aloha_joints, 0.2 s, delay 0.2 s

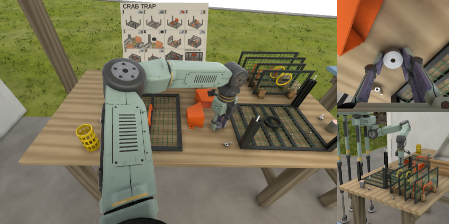R joints 6 107 102 92 73 78 -103, 574 -424 21, 0 0 -100, 16 -99 0, 38. Torso joints 615. Base. Head -24 44. Camera 231 -33 549, 66 -29 -69, -41 -91 0
[0.098, 1.863, 1.775, 1.609, 1.279, 1.365, -1.804, 0.32, 0.615, 0.000, 0.000, 0.000, -0.420, 0.766]

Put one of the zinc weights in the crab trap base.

[0.111, 1.887, 1.748, 1.601, 1.254, 1.393, -1.783, 0.21, 0.616, 0.000, 0.000, 0.000, -0.422, 0.766]
